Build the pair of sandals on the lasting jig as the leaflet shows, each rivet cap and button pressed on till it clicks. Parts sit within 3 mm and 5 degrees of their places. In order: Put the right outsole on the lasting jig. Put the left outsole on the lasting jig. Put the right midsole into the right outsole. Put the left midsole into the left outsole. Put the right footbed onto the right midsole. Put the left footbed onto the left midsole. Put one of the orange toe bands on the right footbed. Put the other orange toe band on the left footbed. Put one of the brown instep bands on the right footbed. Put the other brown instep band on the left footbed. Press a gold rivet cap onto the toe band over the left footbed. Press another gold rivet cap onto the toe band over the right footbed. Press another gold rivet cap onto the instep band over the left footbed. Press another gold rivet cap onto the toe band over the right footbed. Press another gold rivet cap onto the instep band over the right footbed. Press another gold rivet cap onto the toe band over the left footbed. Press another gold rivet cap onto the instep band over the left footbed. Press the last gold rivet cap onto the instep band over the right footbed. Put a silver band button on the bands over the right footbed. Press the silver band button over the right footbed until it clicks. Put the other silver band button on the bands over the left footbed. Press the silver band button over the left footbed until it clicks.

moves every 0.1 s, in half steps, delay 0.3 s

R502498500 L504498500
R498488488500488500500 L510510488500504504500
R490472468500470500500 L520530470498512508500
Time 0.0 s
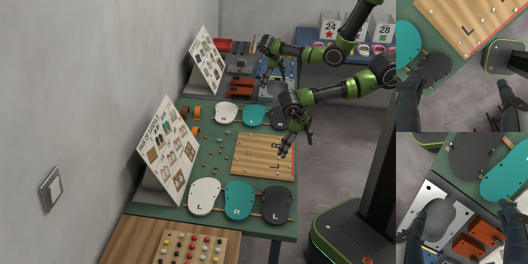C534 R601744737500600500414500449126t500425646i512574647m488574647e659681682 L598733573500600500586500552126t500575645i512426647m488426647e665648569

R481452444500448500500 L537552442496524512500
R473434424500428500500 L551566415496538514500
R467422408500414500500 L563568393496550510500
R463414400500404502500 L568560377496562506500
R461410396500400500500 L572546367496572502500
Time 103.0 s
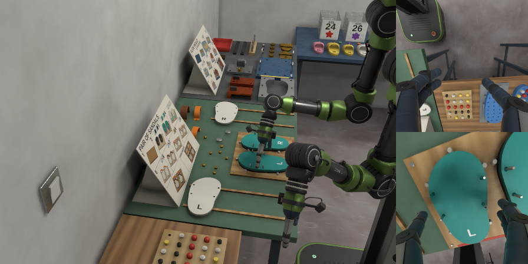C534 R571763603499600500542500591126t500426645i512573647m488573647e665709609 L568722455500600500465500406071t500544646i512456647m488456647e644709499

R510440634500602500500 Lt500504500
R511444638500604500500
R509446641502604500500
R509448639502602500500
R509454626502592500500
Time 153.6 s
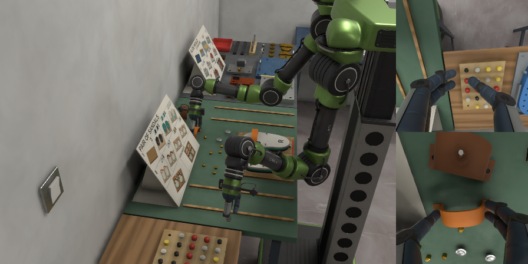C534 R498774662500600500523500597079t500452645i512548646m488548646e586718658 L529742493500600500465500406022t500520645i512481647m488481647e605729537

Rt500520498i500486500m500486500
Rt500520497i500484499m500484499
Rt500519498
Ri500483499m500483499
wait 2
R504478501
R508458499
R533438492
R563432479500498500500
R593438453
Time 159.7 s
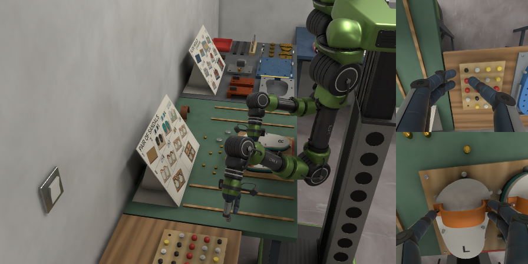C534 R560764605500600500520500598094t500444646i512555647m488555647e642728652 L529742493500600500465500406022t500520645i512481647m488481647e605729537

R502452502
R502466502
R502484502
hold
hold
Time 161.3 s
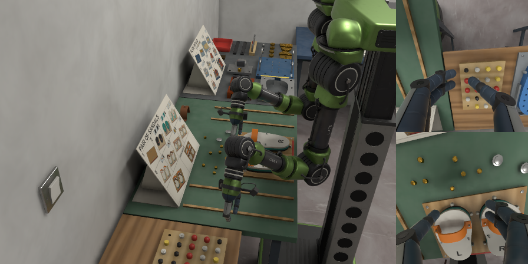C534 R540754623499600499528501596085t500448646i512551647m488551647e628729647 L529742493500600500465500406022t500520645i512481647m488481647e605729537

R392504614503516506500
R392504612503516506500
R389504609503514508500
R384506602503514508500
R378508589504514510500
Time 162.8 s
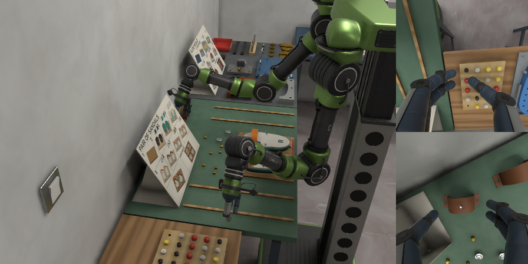C534 R479758668489599507552500586088t500447646i512552647m488552647e579713660 L529742493500600500465500406022t500520645i512481647m488481647e605729537

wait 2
R502520500
R502542500
R502562498
R502570498
R502564500
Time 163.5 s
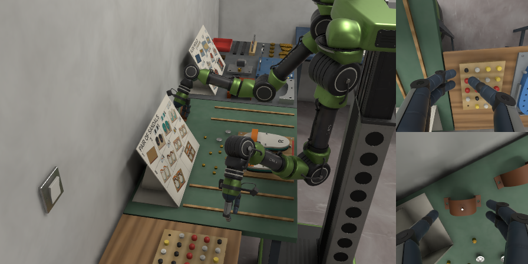C534 R478761668488599507552500586088t500447646i512552647m488552647e578713659 L529742493500600500465500406022t500520645i512481647m488481647e605729537

R502552500500502502500
R502532500
hold
hold
hold
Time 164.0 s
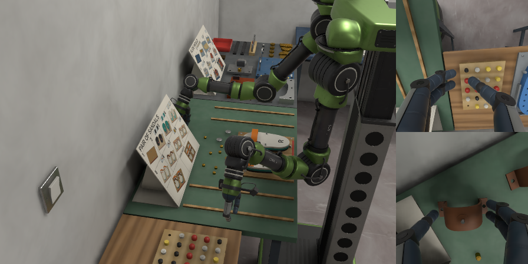C534 R478772668488599507552500585088t500447646i512552647m488552647e578713659 L529742493500600500465500406022t500520645i512481647m488481647e605729537

hold
R502498502
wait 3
Rt500503500i500496500m500497500
Rt500504500m500496500
Ri500496500m500496500
R502498500t500504500i500495500m500496500
Rt500504500i500495500m500495500
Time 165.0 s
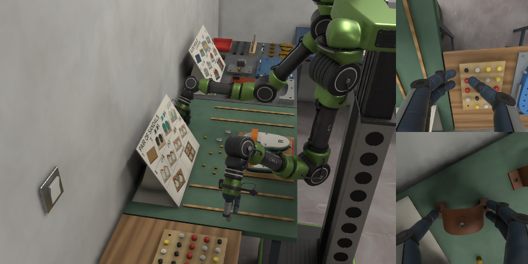C534 R478774668488599507552500585087t500447646i512552647m488552647e579714659 L529742493500600500465500406022t500520645i512481647m488481647e605729537

Rt500504500
Rt500504500i500495500m500495500
Rt500504500i500495500m500495500
Rt500500499i500495500m500495500
Rt500503500i500498500m500498500
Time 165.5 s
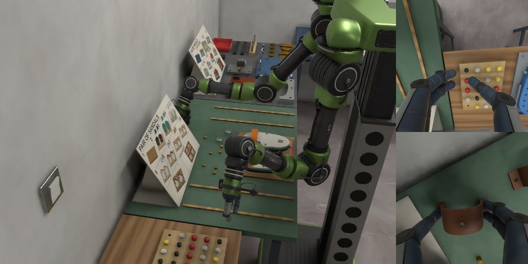C534 R478774668488599507552500585074t500453646i512545647m488545647e579714659 L529742493500600500465500406022t500520645i512481647m488481647e605729537

Rt500511499i500494499m500494499
Rt500519498i500489499m500489499
Rt500520497i500487498m500487498
Rt500520497i500484498m500484498
hold
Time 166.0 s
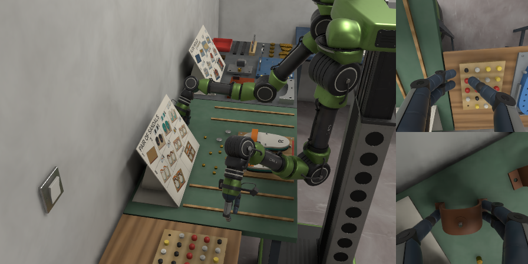C534 R478774668488599507552500585070t500455645i512543647m488543647e579714659 L529742493500600500465500406022t500520645i512481647m488481647e605729537

hold
R502478500
R508458501
R530440499499496496500
R562434493497494494500
R599438487496490490500
R628446477494486489500
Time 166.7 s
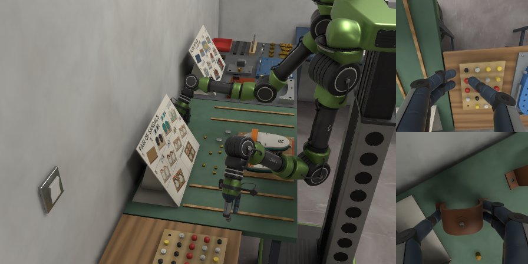C534 R479770668487599507552500585068t500457645i512543647m488543647e579714659 L529742493500600500465500406022t500520645i512481647m488481647e605729537

R647456470494484489500
R656462464496482489500
R659468460496482490500
R659470456497482492500
R658472454497482494500
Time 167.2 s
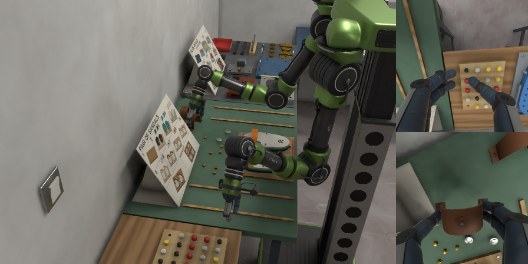C534 R500759664492600503545500589068t500457645i512543647m488543647e592721657 L529742493500600500465500406022t500520645i512481647m488481647e605729537

R660474453497482496500
R660474453498482498500
R660476453498482498500
R661478455498480500500
R663482455498480502500
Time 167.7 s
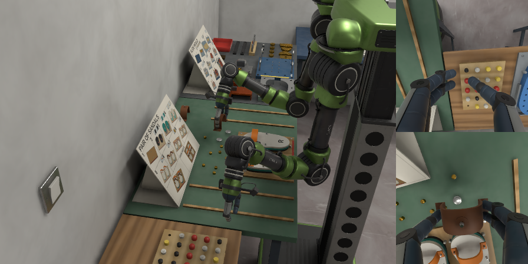C534 R531753655495600501534501594068t500457645i512543647m488543647e615728651 L529742493500600500465500406022t500520645i512481647m488481647e605729537

R663490457499482506500
R660502462501484508500
R643520469504490510500
R618538477506496511500
R581550486
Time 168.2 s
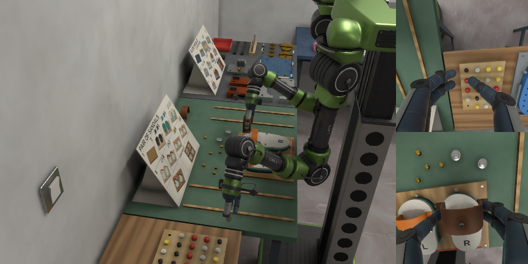C534 R562750645492600500522502598068t500457645i512543647m488543647e644728643 L529742493500600500465500406022t500520645i512481647m488481647e605729537

R547552492503502506500
R522538496
hold
hold
hold
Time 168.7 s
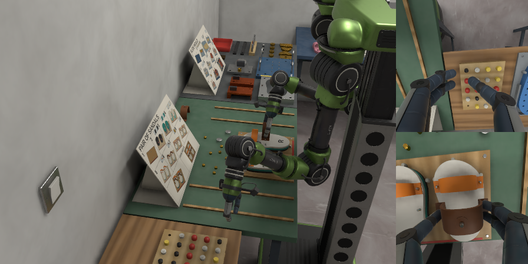C534 R581758641486599503520500598068t500457645i512543647m488543647e673718636 L529742493500600500465500406022t500520645i512481647m488481647e605729537

hold
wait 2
R502502502500498502500
R500506502
R500510502
R500512502
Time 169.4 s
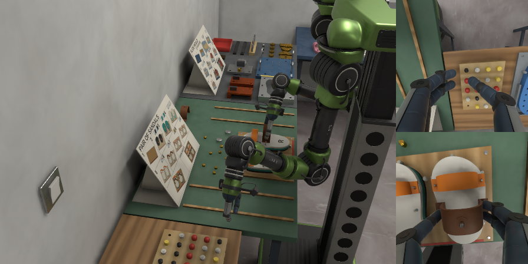C534 R581759641486599503520500598068t500457645i512543647m488543647e675717635 L529742493500600500465500406022t500520645i512481647m488481647e605729537

R502512500
R502512500
R502512500500498502500
R502512502
R502512502
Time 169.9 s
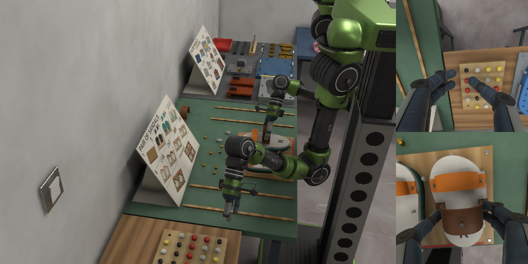C534 R581762641485599503519500598068t500457645i512543647m488543647e676717635 L529742493500600500465500406022t500520645i512481647m488481647e605729537

R500512500
R500512500
hold
hold
R502500500
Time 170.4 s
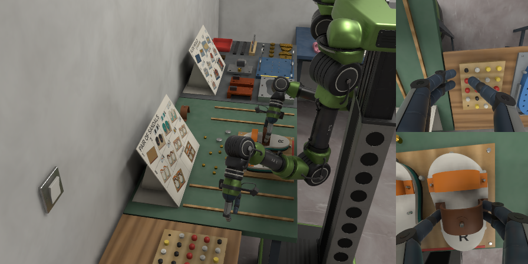C534 R581764641485599503518500598068t500457645i512543647m488543647e676716635 L529742493500600500465500406022t500520645i512481647m488481647e605729537

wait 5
Rt500512499i500489499m500489499
Rt500503500i500497500m500497500
Rt500499500i500501500m500501500
Rt500498500i500503500m500502500
Rt500497500i500504500m500503500
R500500502t500495500i500505500m500505500
Rt500491500i500508500m500509500
Rt500493500i500506500m500506500
Rm500504500
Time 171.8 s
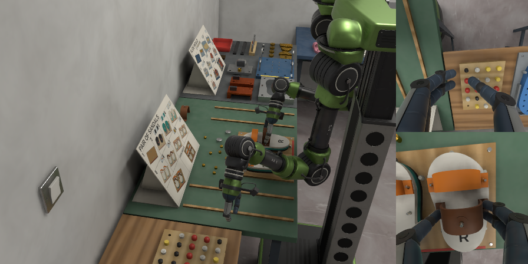C534 R581764641485599503518500598074t500454645i512545647m488545646e676716635 L529742493500600500465500406022t500520645i512481647m488481647e605729537

hold
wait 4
R502494500
R502482500
R502466500
R502452500
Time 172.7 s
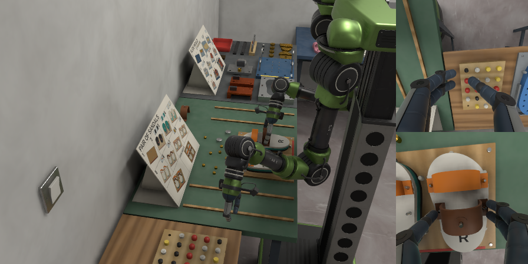C534 R581764641485599503518500598089t500446645i512552647m488552647e676716635 L529742493500600500465500406022t500520645i512481647m488481647e605729537

R498442502
R493436505500502498500
R476438512499502496500
R442456528499506492500
R409478547496510490500
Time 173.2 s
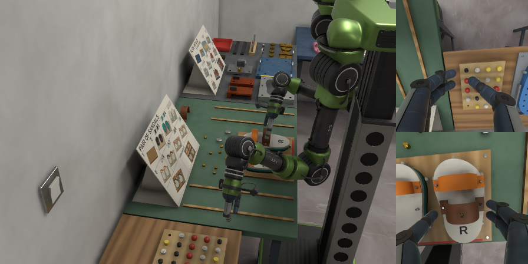C534 R581755641485599503518500598089t500446645i512552647m488552647e674717635 L529742493500600500465500406022t500520645i512481647m488481647e605729537

R382502566496514489500
R367514576496514490500
R362522581499514492500
R363522585499512496500
R363520587502510498500
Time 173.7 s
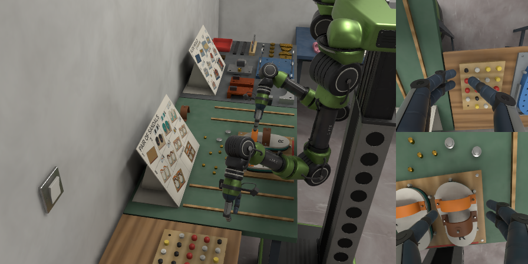C534 R567751649490599502524501597089t500446645i512552647m488552647e656725638 L529742493500600500465500406022t500520645i512481647m488481647e605729537

R366518591
R366514593502500500500
R369510596500496502500
R369506598501494504500
R371506600501492506500
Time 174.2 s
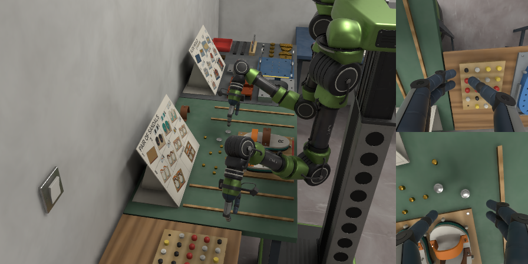C534 R539755666494600502531500595089t500446645i512552647m488552647e625729649 L529742493500600500465500406022t500520645i512481647m488481647e605729537

R371504600503490508500
R373504599504490511500
R373502599505490515500
R379504595505490519500
R390504588506490521500
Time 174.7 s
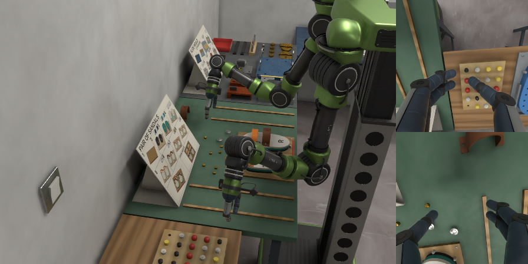C534 R513757686492600502526501597089t500446645i512552647m488552647e599723663 L529742493500600500465500406022t500520645i512481647m488481647e605729537

R404504576506492521500
R423502560505494519500
R444502542505496515500
R468500524
R486500511
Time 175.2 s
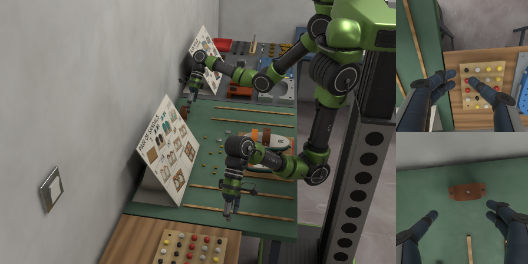C534 R489758706479598504519500598089t500446645i512552647m488552647e578708677 L529742493500600500465500406022t500520645i512481647m488481647e605729537

hold
hold
hold
hold
hold
hold
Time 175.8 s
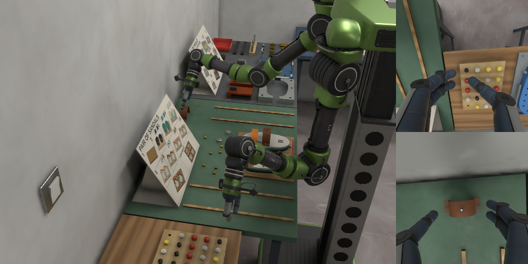C534 R484759709475597505518500598089t500446645i512552647m488552647e576705679 L529742493500600500465500406022t500520645i512481647m488481647e605729537

hold
R502498498
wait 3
R504520497
R504540497500498502500
R503562495
R504568497
R504562497
R502550500
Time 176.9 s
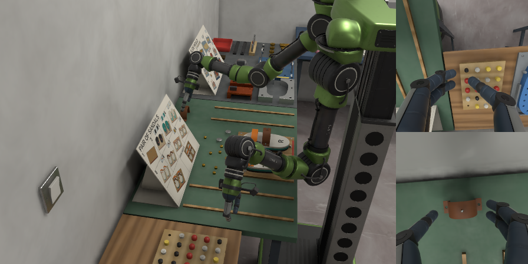C534 R484763709475597505518500598089t500446645i512552647m488552647e576706679 L529742493500600500465500406022t500520645i512481647m488481647e605729537

R502530500
hold
hold
hold
hold
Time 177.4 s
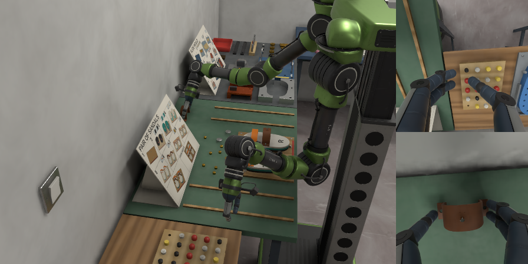C534 R484773708474597505517500599089t500446645i512552647m488552647e575705680 L529742493500600500465500406022t500520645i512481647m488481647e605729537

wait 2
Rt500506500i500495500m500495500
hold
Rt500506500i500495500m500495500
Rt500506500i500495500m500495500
Rt500506500i500495500m500495500
Rt500506500i500495500m500495500
Rt500506500i500495500m500495500
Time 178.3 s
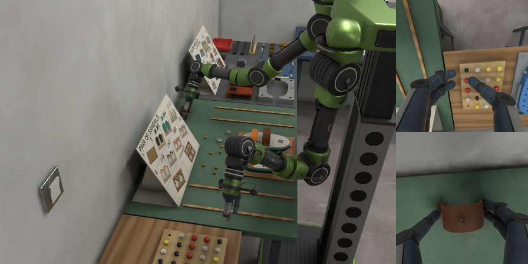C534 R484774708474597505517500599079t500452645i512548647m488548647e575705680 L529742493500600500465500406022t500520645i512481647m488481647e605729537

Rt500503500i500498500m500498500
Rt500510500i500493500m500493500
Rt500517498i500487499m500487499
Rt500519497i500485499m500485499
Rt500519497i500484499m500484499
Ri500484498m500483498
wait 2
R502480500
R503462495
R510444478499500492500
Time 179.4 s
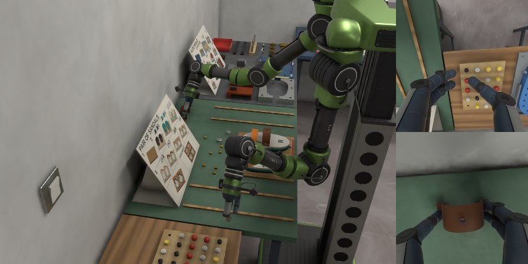C534 R484774708474597505517500599068t500458645i512544646m488544646e575705680 L529742493500600500465500406022t500520645i512481647m488481647e605729537

R520436454495500483500
R531438421495502474500
R539446400494502468500
R542458391494502468500
R541468399495502472500
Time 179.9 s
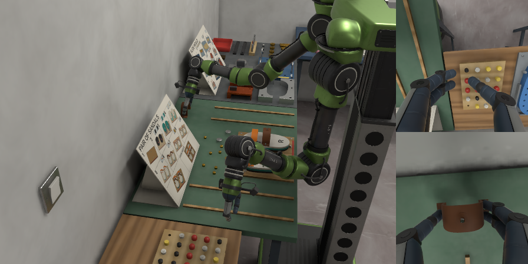C534 R486765704479598504517500598068t500458645i512544646m488544646e576706678 L529742493500600500465500406022t500520645i512481647m488481647e605729537

R534476417497502480500
R527482436498500486500
R517488460497500492500
R511494480497500494500
hold
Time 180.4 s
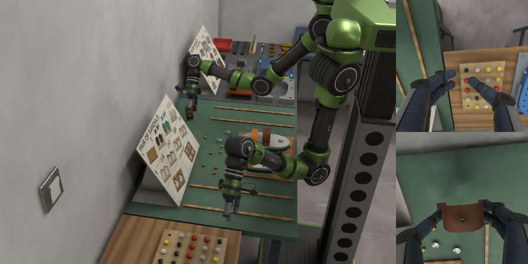C534 R494758684498600501519500598068t500458645i512544646m488544646e578711668 L529742493500600500465500406022t500520645i512481647m488481647e605729537

hold
hold
hold
hold
B497499500
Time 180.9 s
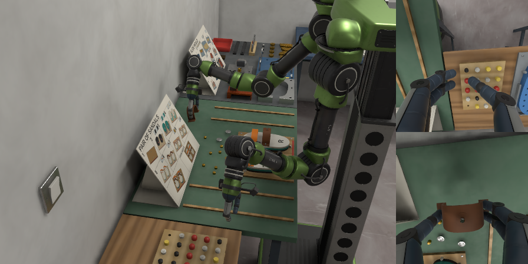C534 R495757681500600499519500598068t500458645i512544646m488544646e578711667 L529742493500600500465500406022t500520645i512481647m488481647e605729537

B487497500
B472494500
B459492500
B449490500
R510494500500500502500 B443488499
B442487499
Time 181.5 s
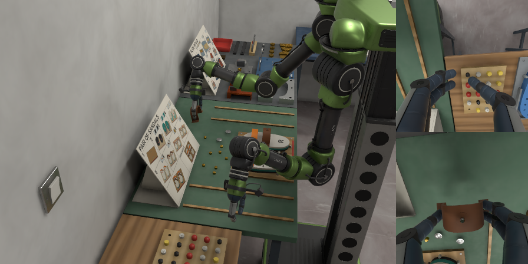C534 R502758681501600499519500598068t500458645i512544646m488544646e584712668 L536743493501600500465500406022t500520645i512481647m488481647e611729537

B446488500
R494502501 B453490500
B463493500
B475495500
hold
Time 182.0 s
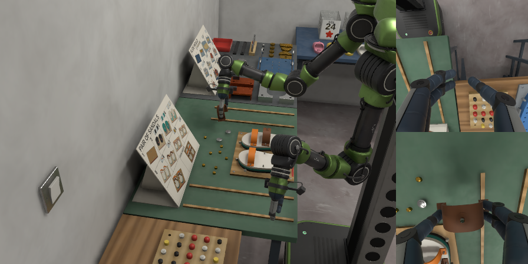C534 R534757682500600500519501598068t500458645i512544646m488544646e614711668 L568742494500600500465500406022t500520645i512481647m488481647e641729538

hold
hold
hold
hold
hold
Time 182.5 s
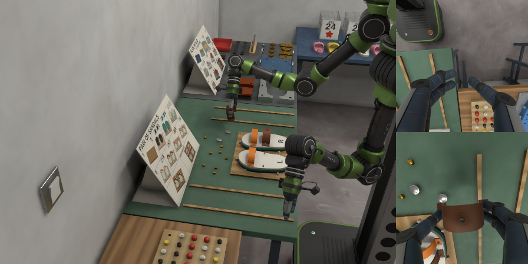C534 R542757682500600500519500598068t500458645i512544646m488544646e625711668 L576742494500600500465500406022t500520645i512481647m488481647e652729538

hold
hold
hold
R512494474 L500500500
R525488445500500502500
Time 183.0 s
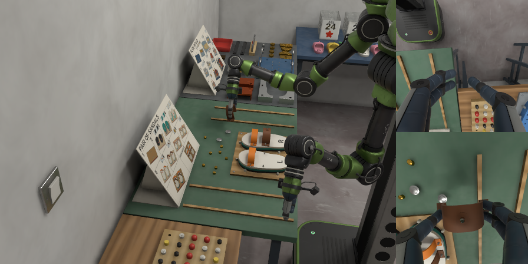C534 R543757682500600500519500598068t500458645i512544646m488544646e626712668 L576742494500600500465500406022t500520645i512481647m488481647e652729538

R539480412
R547476390501498504500
R555472372501498504500
R557472362501498504500
R560472357501500504500
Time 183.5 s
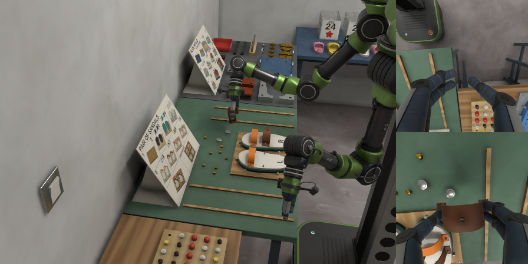C534 R545755673499600500519500598068t500458645i512544646m488544646e629715665 L576742494500600500465500406022t500520645i512481647m488481647e652729538

R562472357501500506500
R562474357501500508500
R564476357502498510500
R564482357502498512500
R566490356500500514500
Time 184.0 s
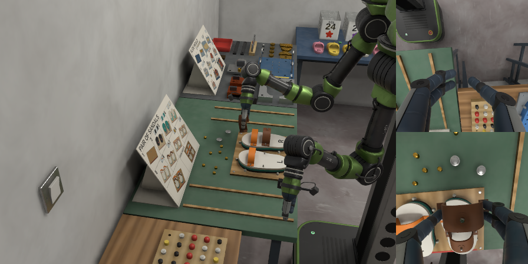C534 R556750646495600502518499598068t500458645i512544646m488544646e641722653 L576742494500600500465500406022t500520645i512481647m488481647e652729538

R564502359501500518500
R563516365502500522500
R552536383502500522500
R538552408502502522500
R524560439
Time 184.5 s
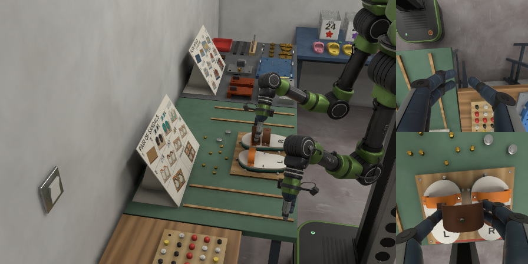C534 R567748617486599504518499598068t500458645i512544646m488544646e655727645 L576742494500600500465500406022t500520645i512481647m488481647e652729538

R512556467500502510500
R506540487
R504520497
hold
hold
